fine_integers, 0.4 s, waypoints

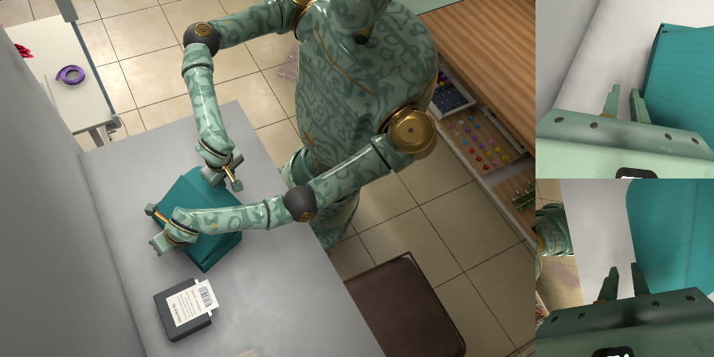R 463 26 140, -15 -4 -99, 96 25 -15, 23. L 687 81 57, 28 -26 -92, -95 -24 -22, 19. Base. Camera 688 478 1117, -30 -36 -88, -85 51 8
46302,2564,14000,-18565,-24088,1813,2306,68678,8073,5739,23755,-19206,6101,1900,0,0,0

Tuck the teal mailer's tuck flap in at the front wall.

47980,2942,11289,-19097,-24641,465,2430,68633,8000,5749,23729,-19202,6102,1995,-1,-1,-3
